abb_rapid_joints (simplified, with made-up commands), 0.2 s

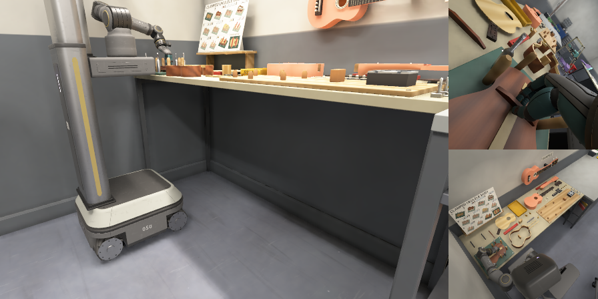R joints -96 74 -76 102 39 76 99, 378 173 844, 0 1 -100, -2 -100 -1, 10, tips 13 28 105, 18 51 105, 4 51 105. Torso joints 528. Base. Camera -372 -1310 877, 58 75 -32, 79 -62 -1
MoveAbsJ [-95.7,73.9,-75.9,101.9,38.8,76.2,99.1], v10, fine, tool0;
g_MoveTo 10.1;
Set_thumb [12.6,28.4,104.5];
Set_index [17.7,50.9,105.3];
Set_middle [3.7,51.3,105.3];
Set_torso [527.7];
Set_base [0.0,0.0,0.0];

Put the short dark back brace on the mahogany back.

MoveAbsJ [-95.6,74.0,-75.8,101.8,38.8,76.3,99.1], v10, fine, tool0;
g_MoveTo 22.7;
Set_thumb [12.6,21.4,104.5];
Set_index [17.7,57.9,105.3];
Set_middle [3.7,56.6,105.4];
Set_base [0.1,-0.1,0.0];
